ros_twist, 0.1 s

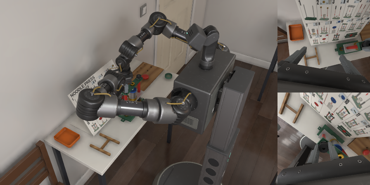R 489 53 236, 0 0 -100, 79 -61 0, 29. L 486 234 252, 45 -19 -87, -38 -92 0, 110. Base. Camera -260 1092 1322, 40 -64 -66, -85 -53 -1

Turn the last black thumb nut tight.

right_twist: {linear: {x: 0.000, y: 0.000, z: 0.000}, angular: {x: 0.00, y: 0.00, z: -1.93}}
right_gripper: {position: 0.018}
left_twist: {linear: {x: 0.000, y: 0.000, z: 0.000}, angular: {x: 0.00, y: 0.00, z: 0.00}}
left_gripper: {position: 0.110}
cmd_vel: {linear: {x: 0.000, y: 0.000}, angular: {z: 0.00}}
